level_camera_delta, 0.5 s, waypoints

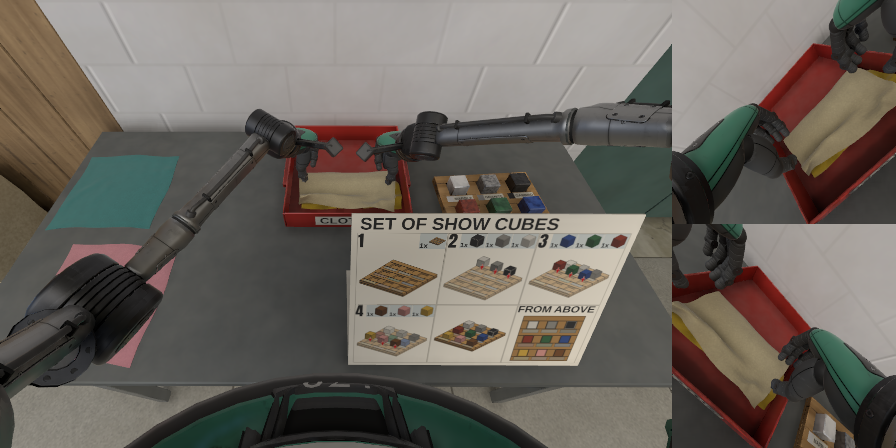R 114 525 518, 2 100 5, -25 -5 97, 32, tips 15 23 125, 21 70 125, 4 71 126, -13 71 122, -27 73 109. L -66 518 521, 0 100 5, -25 5 -97, 32, tips 15 -24 124, 21 -71 125, 4 -70 125, -13 -71 121, -28 -73 109. Base. Head 0 54. Camera 622, 0 82 58, 100 0 0

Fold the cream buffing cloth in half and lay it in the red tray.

R500445497505500500499t500500500i500500500m500500500r500499500l500500500 L500446497505500500501t500500500i500500500m500500500r500500500l500500500 B500500500 E499500
